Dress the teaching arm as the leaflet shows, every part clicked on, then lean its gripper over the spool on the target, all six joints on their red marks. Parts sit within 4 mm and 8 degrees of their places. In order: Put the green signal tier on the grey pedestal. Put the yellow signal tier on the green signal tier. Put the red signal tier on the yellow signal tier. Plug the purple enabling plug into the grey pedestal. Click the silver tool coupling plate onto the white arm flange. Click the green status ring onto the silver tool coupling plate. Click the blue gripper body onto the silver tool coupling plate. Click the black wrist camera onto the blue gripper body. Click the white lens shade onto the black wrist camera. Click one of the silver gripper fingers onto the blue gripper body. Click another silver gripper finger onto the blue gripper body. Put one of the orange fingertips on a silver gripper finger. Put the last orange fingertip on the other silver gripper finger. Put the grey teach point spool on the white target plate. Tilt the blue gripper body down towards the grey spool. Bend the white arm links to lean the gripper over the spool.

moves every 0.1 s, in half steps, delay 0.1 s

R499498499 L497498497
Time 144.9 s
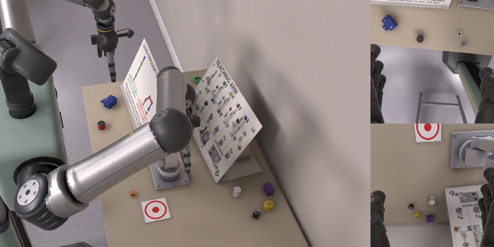C545 R504786505500600500472500596126t500425645i523574647m500574647r477574647e496691433 L438769589499600499528500404126t500576645i523426647m500426647r477426647e365681592

R499492499 L497492497
R497478497e499482501 L499478499e503480500
R499464496e501466501 L500462497e504464501
R500456497e501458501 L499456496e506456503
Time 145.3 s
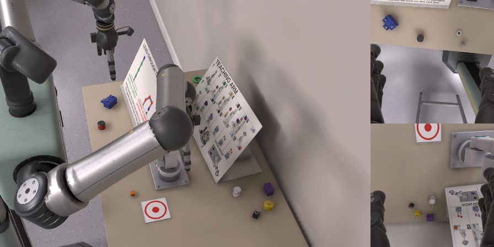C545 R504783505500600500472500596126t500425645i523574647m500574647r477574647e496690433 L438766590499600499528500404126t500576645i523426647m500426647r477426647e365680592

R497462497e501462504 L497462497e504460504
R499476499e501476504 L499474499e504474504
R499492499 Le504490501
hold
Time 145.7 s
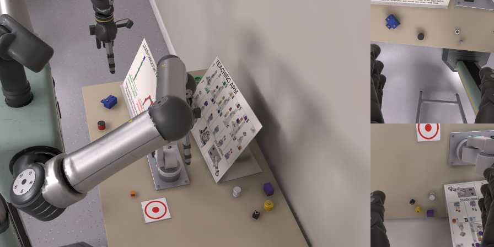C545 R504777505500600500472500596126t500425645i523574647m500574647r477574647e496681433 L438759589499600499528500404126t500576645i523426647m500426647r477426647e365672593

hold
hold
hold
E493498
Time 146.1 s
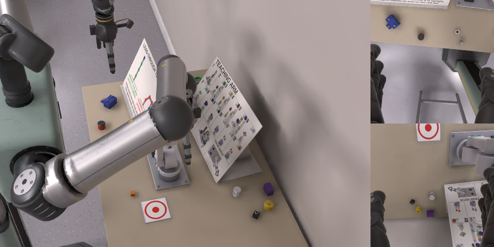C545 R504777505500600500472500596126t500425645i523574647m500574647r477574647e496682433 L438759589499600499528500404126t500576645i523426647m500426647r477426647e365672592

E471493
E440486
E413480
L498498496 E403478
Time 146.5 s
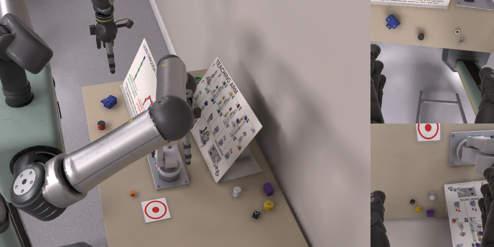C545 R504777505500600500472500596126t500425645i523574647m500574647r477574647e496681433 L438759589499600499528500404126t500576645i523426647m500426647r477426647e365672592

E416481
E446488
hold
hold
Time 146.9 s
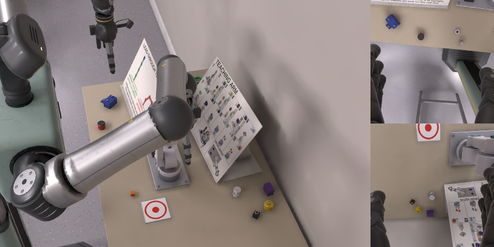C545 R504777505500600500472500596126t500425645i523574647m500574647r477574647e496681433 L438759589499600499528500404126t500576645i523426647m500426647r477426647e365672592

hold
hold
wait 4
L498498499501496498500
L498498501499492498500
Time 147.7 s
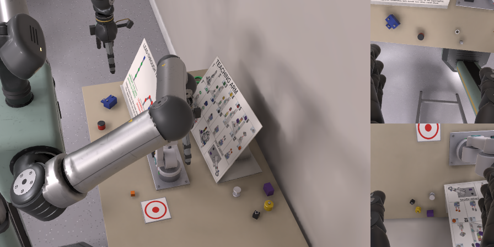C545 R504777505500600500472500596126t500425645i523574647m500574647r477574647e496681433 L438759589499600499528500404126t500576645i523426647m500426647r477426647e365672592

L495500503497490497500
L496500505497486495500
L496500507495482494500
L496502507493478494500
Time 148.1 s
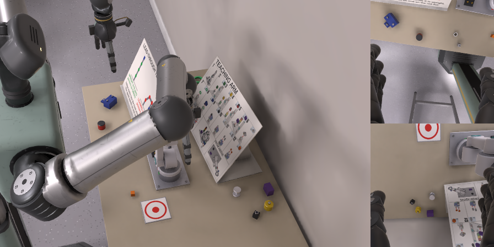C545 R504777505500600500472500596126t500425645i523574647m500574647r477574647e496681433 L438759590502600498536497407126t500576645i523426647m500426647r477426647e362674593

L498504508492474493500
L498504508492472493500
L498506508490470493500
L500508508488468492500
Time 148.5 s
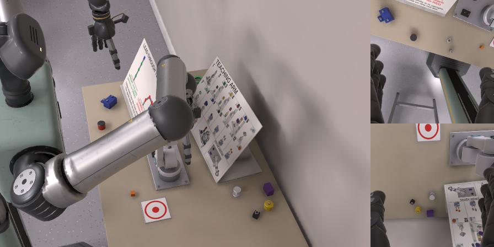C545 R504777505500600500472500596126t500425645i523574647m500574647r477574647e496682433 L438761593508599492552490415126t500576645i523426647m500426647r477426647e358679595

L500510506486468492500e481544515
L503512505485466494500e482548518
L505516504483464495500e486552519
L510518501481464494500e492554519
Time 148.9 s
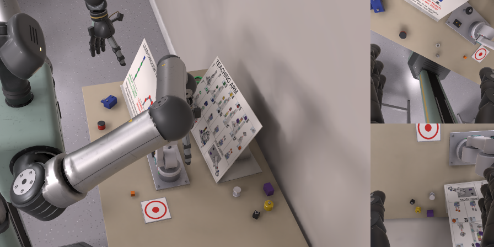C545 R504777505500600500472500596126t500425645i523574647m500574647r477574647e496681433 L438763594516598485570478433126t500576645i523426647m500426647r477426647e352688598

L513518498480464496500e494554519
L516518494480464498500e500556521
L521520492477466499500e504558522
L526520489477468499500e510560522
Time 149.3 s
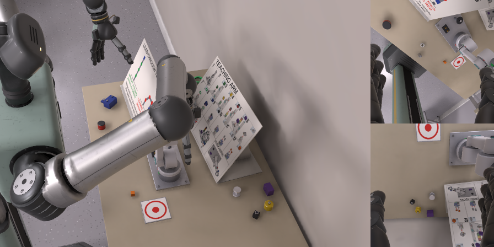C545 R504777505500600500472500596126t500425645i523574647m500574647r477574647e496681433 L442767594524594475585467459126t500576645i523426647m500426647r477426647e350700602

L529520486477468501500e519556520
L533518481478468504500e525552520
L535516479477470506500e532548520
L540514478479472508500e535542523
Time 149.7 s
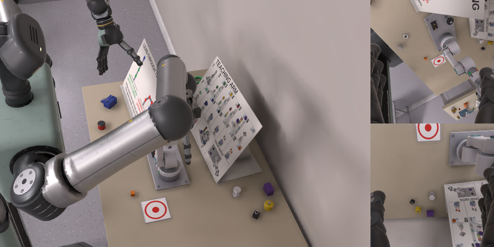C545 R504777505500600500472500596126t500425645i523574647m500574647r477574647e496682433 L449772592530589466592464487126t500576645i523426647m500426647r477426647e354712606

L540512477480474511500e544536521
L541510475482476511500e549532519
L543506475484476512500e549522517
L542502477486476512500e550514515
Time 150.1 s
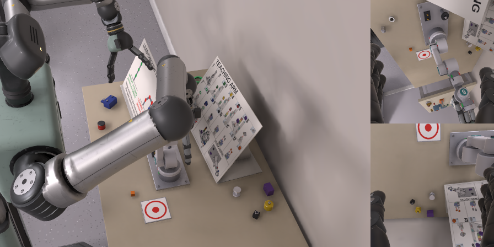C545 R504777505500600500472500596126t500425645i523574647m500574647r477574647e496682433 L458775587531585458595471512126t500576645i523426647m500426647r477426647e362721610

L540500478489478516500
L537498480491478516500
L537496482494478515500e550498509
L533492487497478516500e548492506
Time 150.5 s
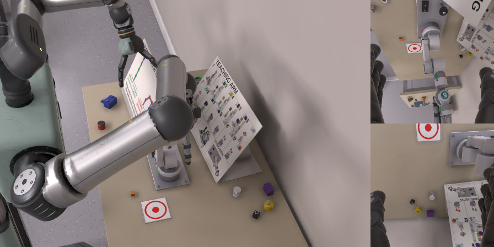C545 R504777505500600500472500596126t500425645i523574647m500574647r477574647e496682433 L467776582528585456594484530126t500576645i523426647m500426647r477426647e373723613

L530490490499478516500e547482504
L529488494502478515500e541472504
L527486500504478514500e539466501
L522484502505476512500e537466496
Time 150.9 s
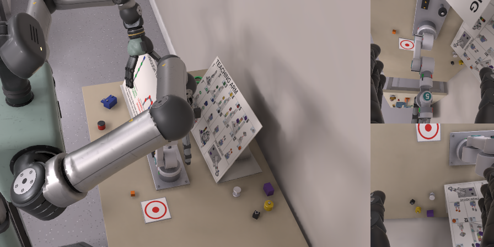C545 R504777505500600500472500596126t500425645i523574647m500574647r477574647e496681433 L474775581525588459589496546126t500576645i523426647m500426647r477426647e383719614

L519484506505476512500e530464497
L516482509507478511500e528466496
L513480512507478511500e526466495
L511480514508478509500e525466493
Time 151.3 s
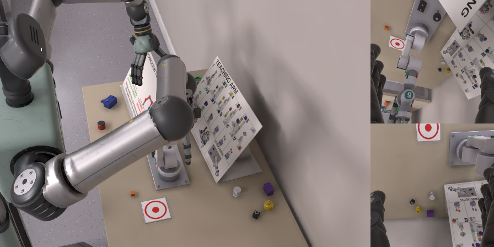C545 R504777505500600500472500596126t500425645i523574647m500574647r477574647e496681433 L479772583523592467579502561126t500576645i523426647m500426647r477426647e389712614

L510480516508478507500e519468493
L507480517508480507500e517468493
L504480516508482507500e515468492
L502482515507484504500e511474493
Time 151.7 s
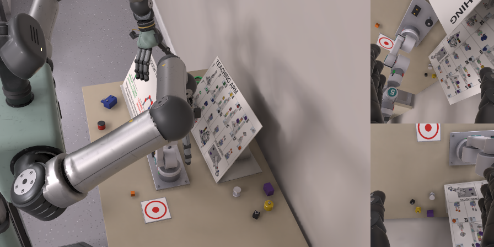C545 R504777505500600500472500596126t500425645i523574647m500574647r477574647e496681433 L481768587522595476568503573126t500576645i523426647m500426647r477426647e393705612

L502482515505484504500e506476493
L500484513505486504500e506476493
L500488508506490502500e508482494
L500490506504492501500e506488495
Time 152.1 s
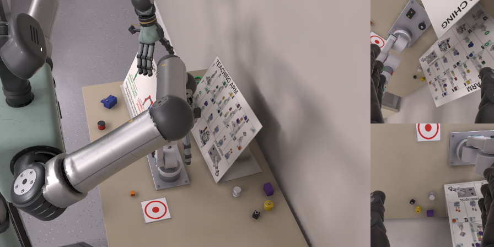C545 R504777505500600500472500596126t500425645i523574647m500574647r477574647e496681433 L482765591521596483559501581126t500576645i523426647m500426647r477426647e394699611

L499492504e503490497
L500494500502498501500
hold
hold
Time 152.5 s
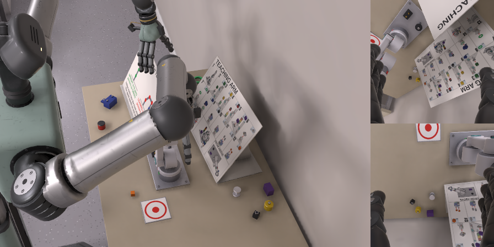C545 R504777505500600500472500596126t500425645i523574647m500574647r477574647e496681433 L482763593521597485555500583126t500576645i523426647m500426647r477426647e394697610

L497498497
hold
Li500499500r500499500
Li500493497r500493497
Li500486493r500486493
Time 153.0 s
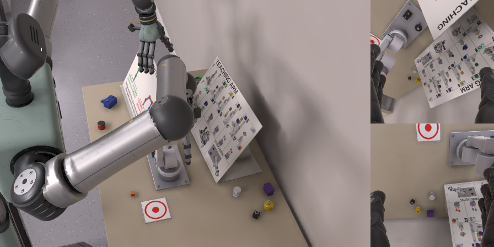C545 R504777505500600500472500596126t500425645i523574647m500574647r477574647e496681433 L482764593521597486555500583126t500576645i523426646m500426647r477426646e394697610

Li500482490r500482490
Li500480487r500480487
Li500485489r500485489
Li500490492r500490492
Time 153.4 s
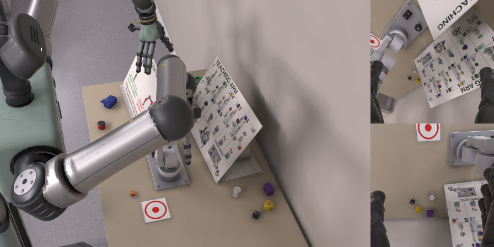C545 R504777505500600500472500596126t500425645i523574647m500574647r477574647e496681433 L482764593521597486555500583126t500576645i523408637m500426647r477408637e394697610

hold
hold
L516498511503514503500t500497500m500503500
L534498527506530508500t500494500m500506500
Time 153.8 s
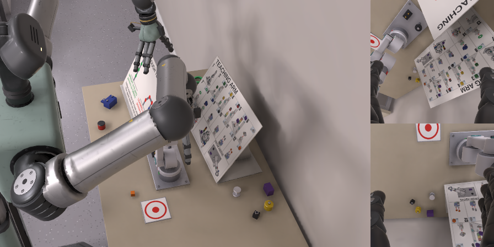C545 R504777505500600500472500596126t500425645i523574647m500574647r477574647e496681433 L482764593521597486555500583126t500576645i523398629m500426647r477398630e394697610

L545502537509542511500t500491500m500509500
L546506541513548512500t500490500m500510500
L542504542516552511500t500490500m500511500
L537502538516554509500t500492500m500511500
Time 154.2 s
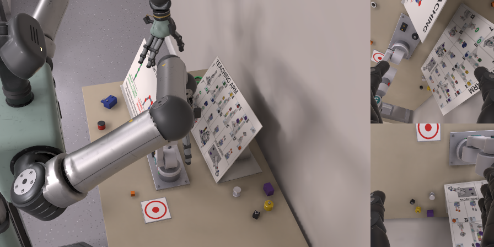C545 R505777505500600500472500596126t500425645i523574647m500574647r477574647e496681433 L491764601510599487577501564113t500567645i523398629m500436647r477398629e410689605

L533502537517554507500t500493500m500511500e576474454
L532502539519554506500t500494500m500511500
L531500536520554504500t500494499m500511500
L529502536520554502500t500493499m500511500
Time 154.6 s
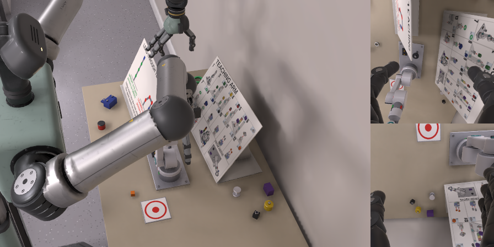C545 R504777505500600500472500596126t500425645i523574647m500574647r477574647e496681433 L499765611500600498596500528091t500558646i523398629m500449647r477398629e427684595

L528500538521554500500t500492499m500511500
L526498539520554497500t500491500m500512500
L525498541520554496500t500491500m500505500
L525498543521554494500t500491500m500505500e501508504
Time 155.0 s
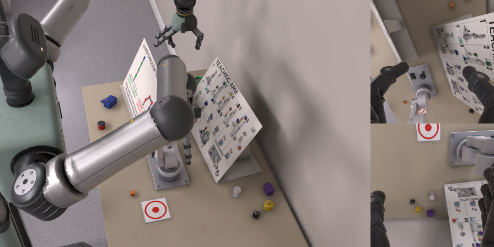C545 R505777505500600500472500596126t500425645i523574647m500574647r477574647e496681433 L505766620501599512599500486070t500550645i523398629m500462647r477398629e433682590

L526498545519552491500t500491500e494524519
L527498550517552491500t500491500e489538530
L521500548515546492500t500500499e490536528
L517502541511536493500t500492499i500502502m500516497r500502502e490528520
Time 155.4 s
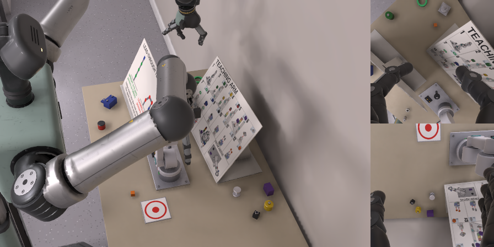C545 R504777505500600500472500596126t500425645i523574647m500574647r477574647e496681433 L512766631514597522585500448056t500540645i523398629m500466647r477398629e431686594

L511508526508524494500t500499500i500499500m500501500r500499500e491524516
L505512512506516495500t500495500e494520513
L501506502503508497500m500493501
hold
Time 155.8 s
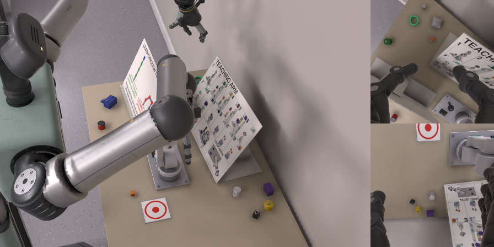C545 R504777505500600500472500596126t500425645i523574647m500574647r477574647e496681433 L515768638522594524573500431048t500537645i523397629m500471647r477397629e428691598

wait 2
Lr500498498
Li500498498
L495496496
hold
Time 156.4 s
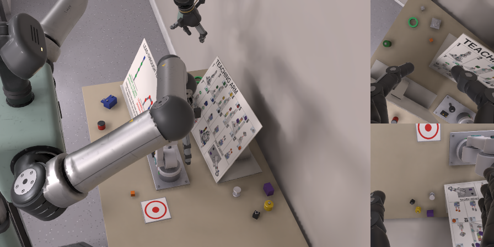C545 R504777505500600500472500596126t500425645i523574647m500574647r477574647e496681433 L515768638523594524572500431049t500535645i523399631m500468647r477399631e428691598

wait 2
Ri500502499r500502499
Ri500510496r500510496
Ri500517491r500517491
Ri500515492r500515492
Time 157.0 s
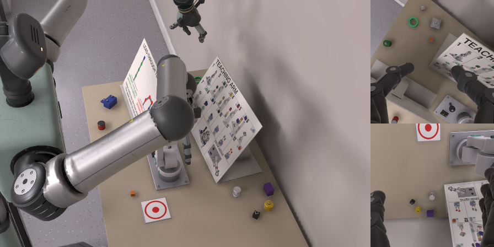C545 R504777505500600500472500596126t500425645i523576646m500574647r477576646e496681433 L515768638523594524572500431049t500535645i523399631m500468647r477399631e427691598

Ri500516490r500516490
Ri500515489r500515489 L499496498
hold
hold
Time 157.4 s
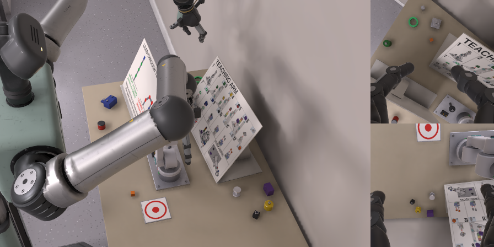C545 R504777505500600500472500596126t500424645i523598634m500574647r477598634e496681433 L515768638523594524572500431049t500535645i523399631m500468647r477399631e428691598

Ri500504496r500504496
R508506486t500504500i500503497m500497500r500503497
R526522468501498498500t500507500m500493500
R545540447501496496500t500510500m500491500
R560552430503494497500t500510500m500490500
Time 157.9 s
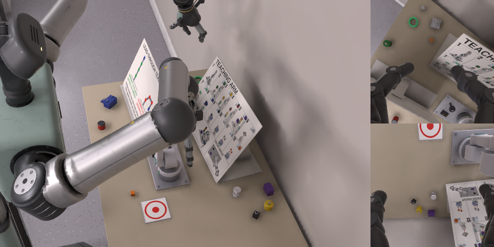C545 R507779502501600500472500596124t500428645i523600632m500570647r477599632e497682431 L515768638523594524572500431049t500535645i523399631m500468647r477399631e428691598

R569556423503494497500t500509500m500490500
R571558423502494494500t500508500m500489500e517528449
R571558423502492492500t500506499m500489499e514526452
R569558423502492492500t500506499m500489499e513530450
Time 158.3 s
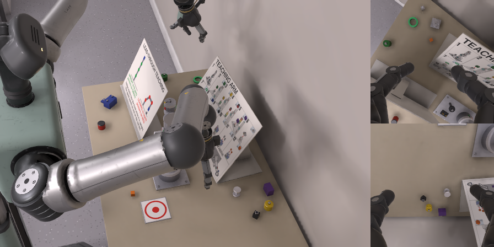C545 R522791486504600502467500595101t500439646i523599632m500557647r477599632e502689418 L515768638523594524572500431049t500535645i523399631m500468647r477399631e428691598

R572556421504492493500t500506500m500489500e514540446
R574554420504492493500t500507500m500489500e516554440
R572556419502492492500t500508500m500489500e512554445
R572556419502490492500t500509500m500489500e510560447
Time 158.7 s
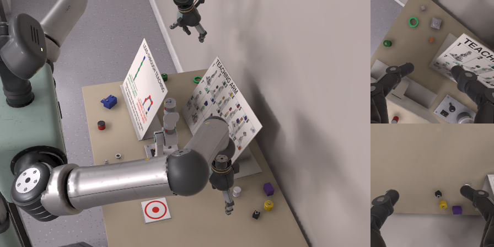C545 R538804470508600504461499592081t500445645i523599632m500544647r477599632e505697406 L515768638523594524572500431049t500535645i523399631m500468647r477399631e427691598

R571554423504490493500t500509499m500495500e506556452
R571554423504492493500t500509499m500495500e503560455
R572554421502492492500t500509500e501558463 L497498497
R573554422504492493500t500509500e500558471
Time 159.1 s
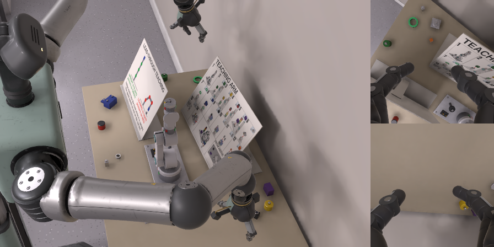C545 R554817452512599507455499589063t500455645i523599632m500535646r477599632e506709394 L515768638523594524572500431049t500535645i523399631m500468647r477399631e427691598

R573554422504494493500t500503500i500503497m500495499r500503497e500558479
R572560421504494495500t500514498i500501499m500476494r500501499
R560560432502494494500t500502500i500503497m500500501r500503497
R546554451502496494500t500501500m500504501e503556511
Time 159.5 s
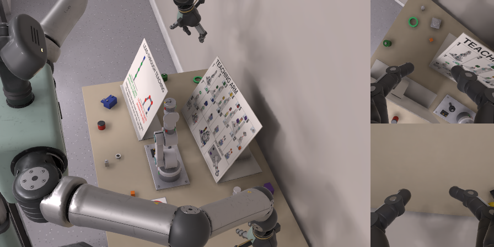C545 R571830435515598510450499587046t500463645i523599633m500527645r477599633e506722389 L515768638523594524572500431049t500535645i523399631m500468647r477399631e427692598

R528546469501498496500t500499501m500512503
R511536484
R501522496m500503500
R498508501501500498500
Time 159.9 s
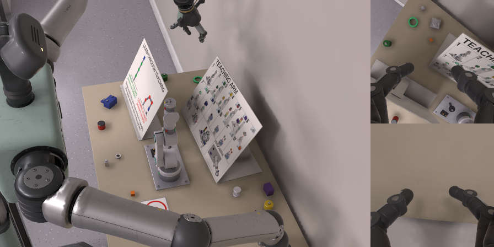C545 R578841427517598511448500586048t500465645i523598633m500531647r477598633e506731391 L515768638523594524572500431049t500535645i523399631m500468647r477399631e427691599

hold
hold
hold
hold
hold
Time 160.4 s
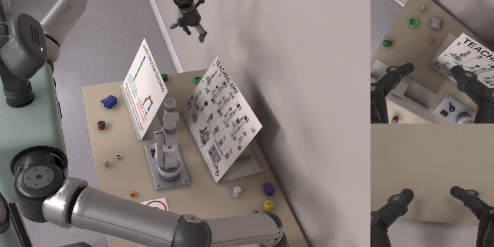C545 R578842427518598511448500586049t500465645i523598633m500532646r477598633e506732391 L515768638523594524572500431049t500535645i523399631m500468647r477399631e427691599

R496496499
hold
hold
R499498498
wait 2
B502506500
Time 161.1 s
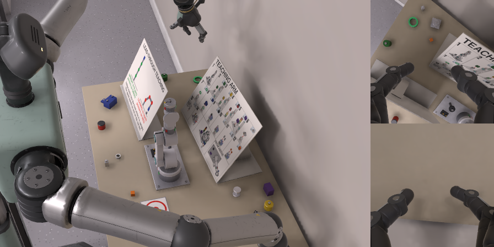C545 R578841427518598511448500586049t500465645i523598633m500532646r477598633e506731391 L515768638523594524572500431049t500535645i523399631m500468647r477399631e427691599

B506516500
B511527500
B516537500
B519545500
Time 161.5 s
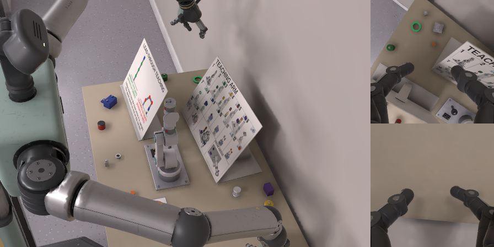C545 R579842435518598511448499586049t500465645i523598633m500532646r477598633e507731397 L516767646523594525572500431049t500535645i523399631m500468647r477399631e428691605

B522552500
B523556500
B525559500
B525560500
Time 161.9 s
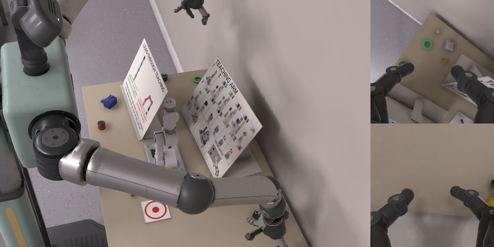C545 R581842461518598511448500586049t500465645i523598633m500532646r477598633e509731421 L519768672523594524572500431049t500535645i523399631m500468647r477399631e431691629

B524559500
B522555500
B520548500
B517540500
